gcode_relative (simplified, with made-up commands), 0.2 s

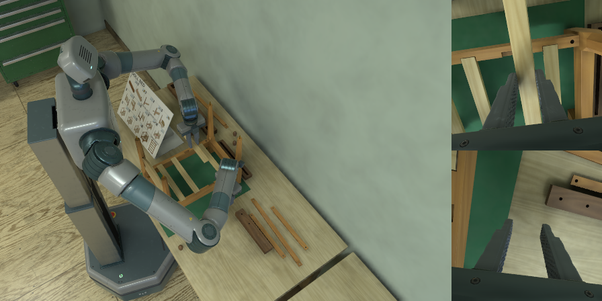R 528 -234 894, -1 0 -100, 39 -92 0, 43. L 452 84 946, 2 -1 -100, 96 29 2, 27. Base. Camera 233 -1068 2448, 19 57 -80, 95 -30 2

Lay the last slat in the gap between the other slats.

T1 G91 G1 X16.4 Y-16.9 Z-1.8 A0.1 B0.3 C-8.3 S43.0
T2 G91 G1 X0.3 Y-42.4 Z-9.0 A-0.2 B-1.3 C0.3 S0.2
